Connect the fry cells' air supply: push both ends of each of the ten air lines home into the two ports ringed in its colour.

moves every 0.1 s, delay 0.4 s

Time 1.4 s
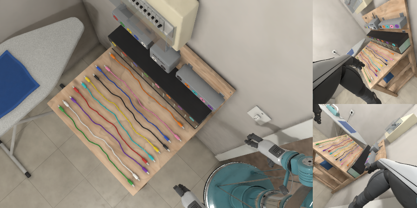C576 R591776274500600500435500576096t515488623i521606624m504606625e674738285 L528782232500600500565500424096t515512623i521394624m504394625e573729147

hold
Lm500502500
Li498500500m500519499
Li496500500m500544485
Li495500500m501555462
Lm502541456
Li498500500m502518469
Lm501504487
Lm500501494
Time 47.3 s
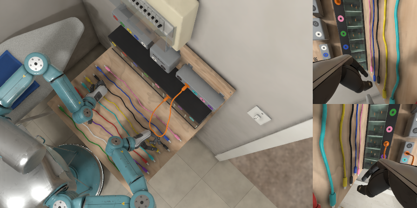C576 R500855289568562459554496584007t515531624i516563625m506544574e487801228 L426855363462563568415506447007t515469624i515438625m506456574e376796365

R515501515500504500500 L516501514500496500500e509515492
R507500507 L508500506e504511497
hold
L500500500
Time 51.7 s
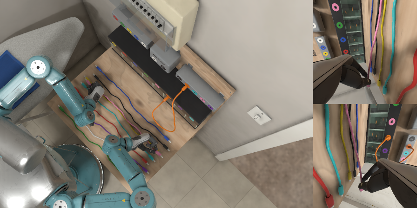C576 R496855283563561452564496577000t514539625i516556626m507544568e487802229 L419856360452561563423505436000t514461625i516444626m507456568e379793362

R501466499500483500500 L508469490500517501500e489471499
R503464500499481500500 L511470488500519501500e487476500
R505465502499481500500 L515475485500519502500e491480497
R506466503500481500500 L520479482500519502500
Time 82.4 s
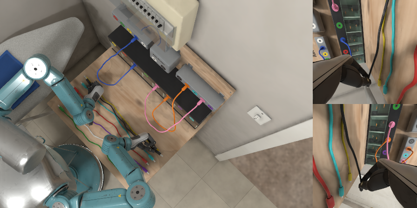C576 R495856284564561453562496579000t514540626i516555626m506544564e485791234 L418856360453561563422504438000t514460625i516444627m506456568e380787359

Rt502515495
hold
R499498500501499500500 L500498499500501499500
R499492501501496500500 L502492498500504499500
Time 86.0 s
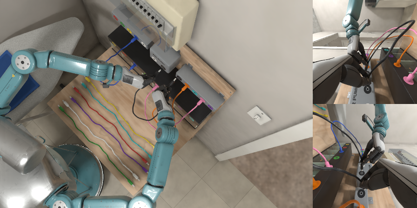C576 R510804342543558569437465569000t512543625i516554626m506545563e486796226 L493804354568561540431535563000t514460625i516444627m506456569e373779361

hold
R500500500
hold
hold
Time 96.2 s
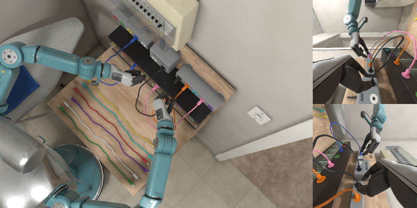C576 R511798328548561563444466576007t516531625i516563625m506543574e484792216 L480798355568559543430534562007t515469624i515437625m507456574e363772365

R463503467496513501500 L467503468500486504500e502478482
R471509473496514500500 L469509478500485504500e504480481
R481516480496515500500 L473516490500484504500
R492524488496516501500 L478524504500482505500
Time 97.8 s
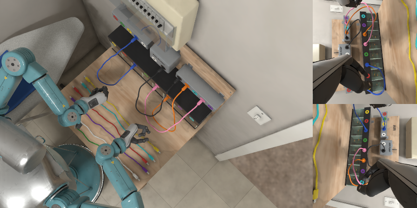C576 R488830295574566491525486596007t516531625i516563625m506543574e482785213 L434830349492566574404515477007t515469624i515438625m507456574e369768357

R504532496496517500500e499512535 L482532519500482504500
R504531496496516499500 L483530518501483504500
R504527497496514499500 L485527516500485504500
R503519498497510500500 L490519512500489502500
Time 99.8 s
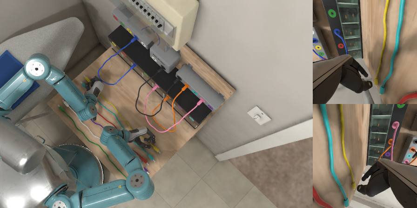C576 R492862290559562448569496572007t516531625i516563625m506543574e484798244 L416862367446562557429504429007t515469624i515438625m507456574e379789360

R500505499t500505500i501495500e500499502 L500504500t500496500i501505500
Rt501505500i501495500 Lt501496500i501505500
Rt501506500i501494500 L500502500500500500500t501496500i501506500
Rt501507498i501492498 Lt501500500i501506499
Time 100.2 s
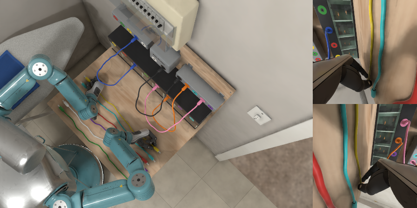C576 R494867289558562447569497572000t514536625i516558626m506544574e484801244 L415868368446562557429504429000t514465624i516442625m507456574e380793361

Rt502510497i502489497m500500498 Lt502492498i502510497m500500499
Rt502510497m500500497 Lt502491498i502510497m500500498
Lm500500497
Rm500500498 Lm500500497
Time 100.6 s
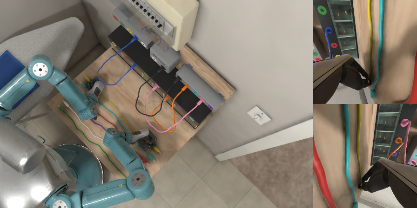C576 R494867289559562447569496572000t514539625i516556627m506544574e484800245 L415868368446561558429504430000t514463625i516445627m507456574e380793361

R500502500 Lt501491497i501511496
R500498500 L500498499
R499493500500499500500i502490497 L501493499
R498483501500497500500t501511497 L501482498500503500500i502511497e496485499
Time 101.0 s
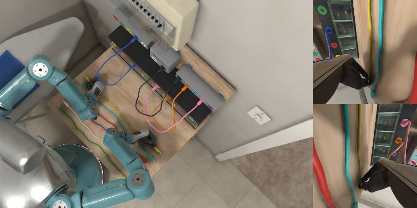C576 R494867289559562447569496572000t514539625i516555627m506544571e484800245 L415867368446561558429504429000t515462625i516445626m507456572e380793361

R497475502500495500500m500500499 L501475497500506500500m500500499e493478499
R497474502500494500500 L502474497500506500500m500500498
R497480502500494500500i501489497m500500498 L502480498500505500500m500500498
R499489501 L501489499500503501500m500500498
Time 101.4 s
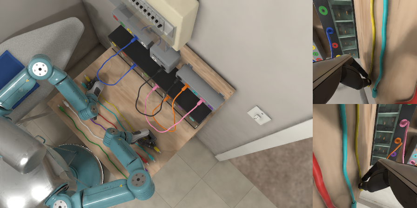C576 R494864289559562448568496574000t515539625i517555626m506544570e484798244 L416864368447561558428504431000t514462625i516445626m507456570e379791361

Rm500500498
hold
L500500500
R499499500 L500499500500501500500
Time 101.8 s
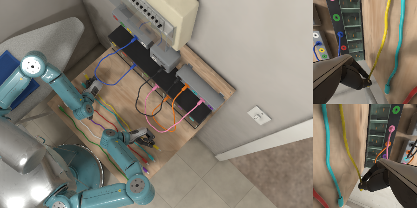C576 R493856290563562453562496578000t515539626i517554626m506544569e484794240 L416856367451562562423504436000t515463625i517447626m507456569e377785361

R497494502501497500500 L500494500500503500500
R495487506502494500500 L499488500500506501500
R491477510503489500500 L498479499500511503500
R487468513504485501500 L498472499500515504500
R483464517505483501500e496479485 L497470500500516504500e475472504
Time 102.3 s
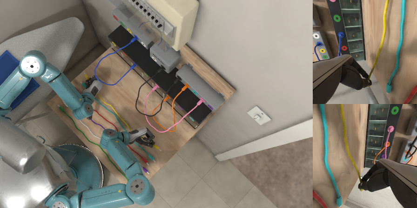C576 R492855290563562453562496579000t514539626i516554626m506544567e484792239 L416855367452561563422503437000t515463625i517447626m507456568e376783361

R480465522506483500500e494479492 L497472500500516505500
R476468528505484500500 L497478501500516505500
R473470532505485501500 L497484502500515504500
R472472535505485501500 L497487502500515504500
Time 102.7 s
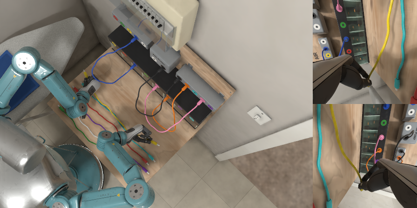C576 R489847295569564466550493587000t514539626i516554626m506544567e484788235 L416847367459560569414501449000t515463625i517447626m507456568e370777363

R471472536505485500500e491486516 L497488502500514504500
R471472536505486500500e490484516 L497488502500514503500
R471472536505486501500e490486515 L496489502500514504500
R471473536504485501500e491489514 L496489502500515504500
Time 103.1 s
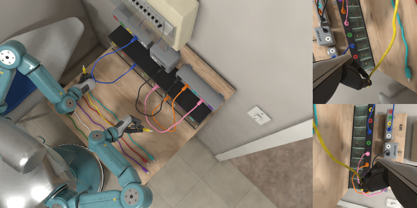C576 R479833306574566488528486595000t514539626i516554626m506544567e481781235 L415837368473557577405495470000t515463625i517447626m507456568e360768365

R471474536505485500500e491492516 L496491502500514504500
R470476537505486500500e490493519 L496496503499514503500
R469479539504487501500e489494522 L497501503500513503500
R469481540504487501500e488495523 L497505503500513503500
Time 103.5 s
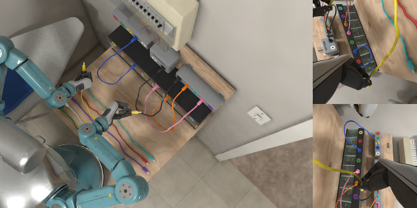C576 R467821323574567508507480598000t514539626i516554626m506544567e477774242 L414832369487556582401489491000t515463625i517447626m507456568e349765368

R469483539504487500500e488498524 L497508502500512504500e481513512
R469483539505487500500e487499524 L496508502500512504500e481519514
R469483540505487501500m500500501e487501524 L496509503500512503500
R471484540504487501500e487503524 L497508505500512503500
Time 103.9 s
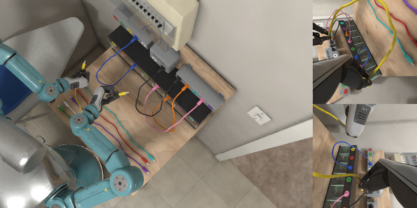C576 R452809341569566529486474595000t514539626i516554626m506544567e471770253 L413831370503556583402484514000t515463625i517447626m507456568e335766372

R476486539504487500500e489506522 L501508506500513503500
R493493539505487500500m500500501e496510515 L509507513500513503500
R511500538505487501500 L518506521499513504500e491516508
R528506537505487501500m500500501 L527504529500513504500
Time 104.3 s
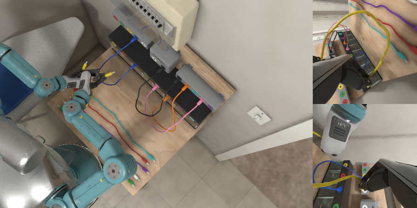C576 R438802359562564545469468589000t514539626i516554626m506544568e465770263 L412834371515556582407479531000t515463625i517447626m507456568e327772377

R538510537505487500500 L531503533500513503500e507509504
R540511534504488500500 L531503532500512503500e512507503
R536510531503491501500 L528501529500510502500e516506502
R528506525502494500500 L524500524500506501500m500500501e515506502
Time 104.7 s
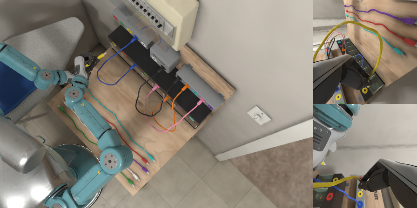C576 R435799374553562558455463581000t514539626i516554626m506544569e464774268 L416837376526557578415475546000t515463625i517447626m507456568e323776379

R521503519501497500500 L519500519e514507502
R514500513501499500500 L513500512501501500500e509507502
R509499508 L508499507m500500501e505504501
L503500503e503501500
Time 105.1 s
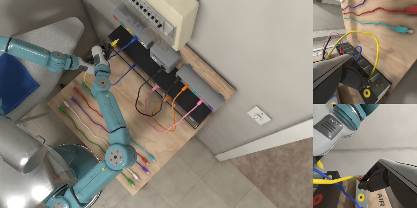C576 R451803391541559569442458570000t514539626i516554626m506544569e465781272 L431838390536559572426471561000t515463625i517447626m507456568e330780380

R502499501m500500499 Lm500500499
L500500500
Rm500500498
hold
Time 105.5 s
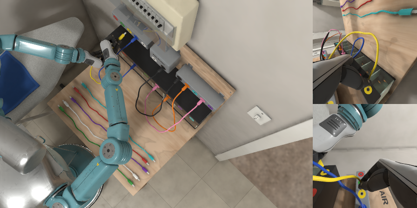C576 R456804396540558571440458568000t514539626i516554626m506544569e461779274 L435838395537559572427471562000t515463625i517447626m507456569e333782381

hold
R504502502 L503500504
R508502504 L506500508
R507501504 L505501507
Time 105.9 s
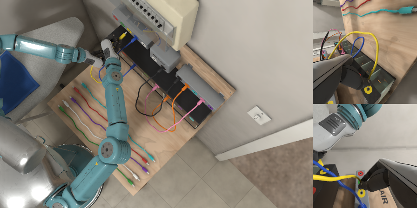C576 R456803396540558571440458568000t514539626i516554626m506544568e461779275 L436838395537558572427471562000t515463625i517447626m507456568e333782381

R504500502 L503500504
R502500502 L503500502
R503500503 L503500502
R504500504 L504500503
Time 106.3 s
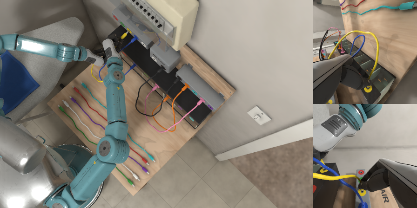C576 R458804397540558571440458568000t514539626i516554626m506544567e459777275 L437838398537559572427471562000t515463625i517447626m507456568e334782381

R504498505 L504499504
hold
hold
Rm500500501
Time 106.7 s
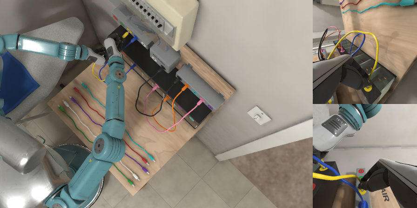C576 R459804398540558571440458568000t514539626i516554626m506544567e456775277 L438838398537559572427471562000t515463625i517447626m507456568e335783381

Lm500500501
L502500503
Rm500500501
Lm500500501
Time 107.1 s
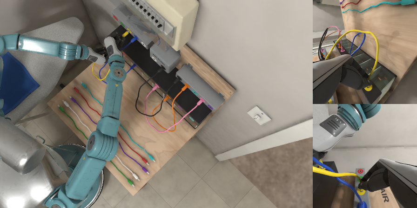C576 R459803399540558571440458568000t515539626i517554626m506544567e451772279 L439838399537559572427471562000t515463625i517447626m507456568e336783381

Rm500500501
Rm500500501
R502504502
R498509503500500498500 L502501503503501498500
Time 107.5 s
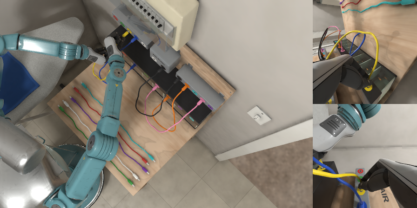C576 R459803399540558571440458568000t515539626i517554626m506544569e451772279 L439838399537559572427471562000t515463625i517447626m507456569e336783381

R501506503503502496500e534537495 L503502503505503496500
R504502502507505493500e537552495 L503503504508505493500e498504501
R508497501510508491500e527551497 L503502504510506491500e489514506
R508498503509507491500e513540502 L502503504510506491500e489521508
R509502505507506492500e505529505 L503504506508505493500
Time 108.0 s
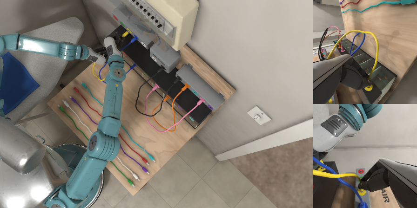C576 R459804399541558571440458568000t515539626i516554626m506544570e453774279 L439838399538557573427471562000t515463625i517447626m507456569e336783381

R512502506504504495500e501518502 L505501507506503495500
R513502505502502498500e499508503 L507500509
R516504507e497501504 L509501512
R517505509 L510501514
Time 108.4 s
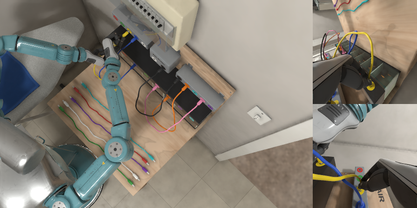C576 R459804399551545573440457568000t515539626i517554626m506544570e464793278 L440838399549544575429471563000t515464625i517447626m507456569e332788383

R519506509 L510501515
R519507509 L510502516
R519507509 L510503516
hold
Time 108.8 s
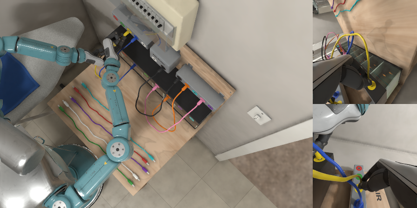C576 R460804400555540574440457568000t515538626i517554626m506544570e464797278 L440838399553538576429471564000t516464625i517447626m507456569e331791384

hold
hold
R515505506499502501500 L506503510499499501500
R512504505497501502500 L505503508498499503500
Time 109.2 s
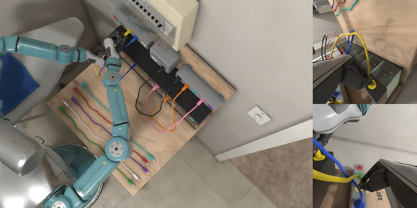C576 R461804401554540574440457567000t515538626i517553626m506544570e464797279 L441837401553538576429471564000t519463625i517447626m507456569e332790383

R508502503496499504500 L503502505496498504500
R504501501494497506500 L501502502494497506500
R500501500493496507500 L500501499493496507500e507486494
R497501500493496508500 L499501498492496508500e507492496
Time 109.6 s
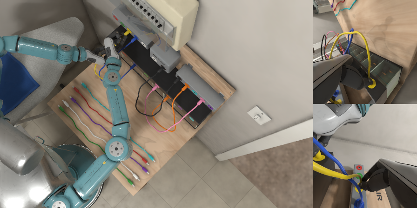C576 R461804401554541574440457568000t515538626i517554626m506544570e464795279 L441837401552539576429471564000t519463625i517447626m507456569e333789383

R495503500493495507500 L499501498492497507500
R498499499495497505500 L498500498494498505500
R500497499498499503500t502512496i502490497 L498501498497499503500
Rt502513496i502488496 L499501497
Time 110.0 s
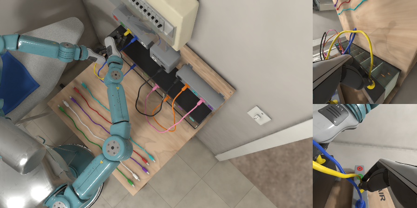C576 R461804400547551572441457568000t514538626i516554626m506544570e460784278 L441838400545550574429470564000t517463625i517447626m507456569e335783381

R499499498t501511497i501490497
hold
R498499499t502511497
R499499500t502506498i501494498m500500501 L499501498t499494498i501504498m500500502
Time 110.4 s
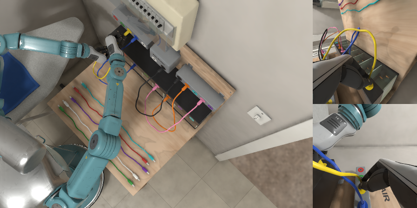C576 R461804400541557571441458569000t514539626i516554626m506544570e451774280 L441838400541557571429470564000t517463625i516447626m507456569e337782381

Rt501498499i500502499m500500503 L499501499t498501499i500497499m500500503
R499499500t501493499i499508499m500500504 Lt498505499i499491499m500500504
Rt501493499i499511500m500500504 Lt499506499i499490499
R498499497t501494499i499509498m500500502 L498498497
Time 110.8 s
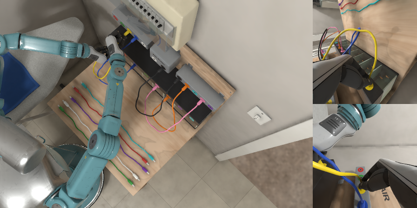C576 R461804400541558571441457569000t514539626i516554626m506544570e451773280 L441838400540557572429470564000t517463625i516447626m507456569e337782380

R498498494t501497499i500504499 L495495494t500502500i500497500
R497496489 L489489489
R497494484t500501500e522502483 L482483485
R498494481e522502480 L476477482i499500500
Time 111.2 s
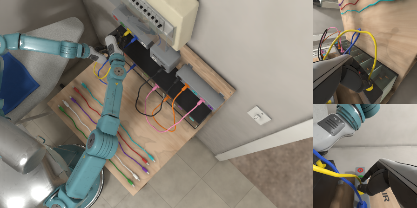C576 R460803400541558571441458569005t515532625i516561626m506543574e450773280 L440838400540557571429470564005t515468624i516439625m507456574e337782380

R498495480e521503481 L472475480
R500496480e519503481 L471474480
R499496479e517502481 L472475481
R495497478499501500500e516503481 L473477482499499500500e473499497
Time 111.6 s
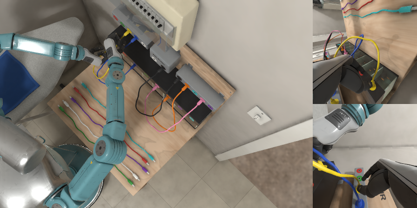C576 R459801395541558571441458569007t515531624i516563625m506544574e457773275 L435832395540557571429470564007t515469624i516438625m507456574e332780380

R489498475498503501500 L475479483499497500500e477502498
R478500471497507501500 L478486486500495499500e483501497
R469499467497510500500 L482491487500493499500e489497496
R463498465496512500500 L485494488500492499500
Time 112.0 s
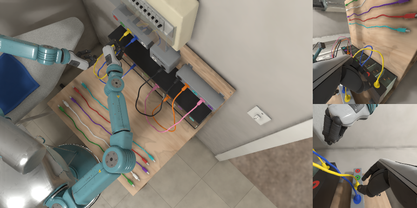C576 R459799386541558571441458569006t515532624i516563625m506544574e466775266 L423821386540557571429470564007t515469624i515438625m507456574e319775378

R461499464496512500500 L486495489500491498500
R462501464495513500500e485477500 L486497490500491498500e496503501
R467503464495513500500e481475502 L487498490499490498500
R481509465495514500500 L492504490499488498500
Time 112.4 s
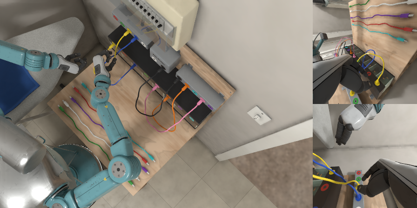C576 R447798371550561562451460578006t515532624i516563625m506544574e470774258 L413815379534557575423472557007t515469624i515438625m507456574e310775376

R498517465495515500500 L498510490500486497500
R515523466495516500500 L503516491500484496500
R525527467494517500500e504499493 L505520492500483496500
R530529467494517500500e505501492 L507522493500482496500
